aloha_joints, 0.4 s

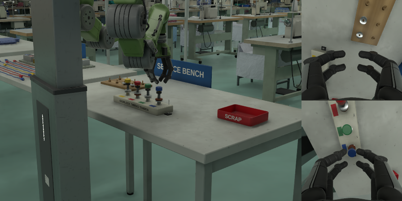R joints -46 -30 66 81 109 160 154, 314 40 955, 0 0 -100, 100 1 0, 22, tips 18 -19 147, 18 19 147, -18 19 147, -18 -19 146. L joints 32 -21 67 72 75 -165 -112, 397 396 975, 0 0 -100, 91 41 0, 28, tips 18 22 131, 18 -22 130, -18 -22 130, -18 22 130. Torso joints 775. Base. Camera -567 -1415 1313, 49 84 -25, 86 -50 0
[0.559, -0.364, 1.173, 1.256, 1.314, -2.879, -1.959, 0.22, 0.018, 0.022, 0.131, 0.018, -0.022, 0.130, -0.018, -0.022, 0.130, -0.018, 0.022, 0.130, -0.795, -0.521, 1.146, 1.418, 1.900, 2.799, 2.691, 0.18, 0.018, -0.019, 0.147, 0.018, 0.019, 0.147, -0.018, 0.019, 0.147, -0.018, -0.019, 0.146, 0.775, 0.000, 0.000, 0.000]

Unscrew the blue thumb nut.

[0.559, -0.365, 1.173, 1.256, 1.314, -2.880, -1.959, 0.23, 0.018, 0.022, 0.131, 0.018, -0.022, 0.130, -0.018, -0.022, 0.130, -0.018, 0.022, 0.130, -0.794, -0.432, 0.916, 1.524, 2.005, 2.682, 2.795, 0.09, 0.018, -0.014, 0.147, 0.018, 0.014, 0.147, -0.018, 0.014, 0.147, -0.018, -0.015, 0.146, 0.775, 0.000, 0.000, 0.000]
